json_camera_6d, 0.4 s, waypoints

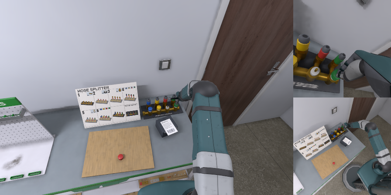R 233 39 1103, -5 67 74, 19 -72 66, 0, tips 15 40 125, 17 50 125, 6 44 73. Base. Camera 928, 0 -69 -73
{"arm": {"position": [0.233, 0.039, 1.103], "rotation": [-0.981, -0.172, 0.087, 0.186, -0.724, 0.664], "gripper": 0.000, "thumb": [0.015, 0.040, 0.125], "index": [0.017, 0.050, 0.125], "middle": [0.006, 0.044, 0.073]}, "base": [0.000, 0.000, 0.000]}

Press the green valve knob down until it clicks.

{"arm": {"position": [0.233, 0.042, 1.105], "rotation": [-0.981, -0.172, 0.089, 0.188, -0.728, 0.659], "gripper": 0.000, "thumb": [0.015, 0.043, 0.124], "index": [0.017, 0.050, 0.125], "middle": [0.006, 0.044, 0.071]}, "base": [0.000, 0.000, 0.001]}
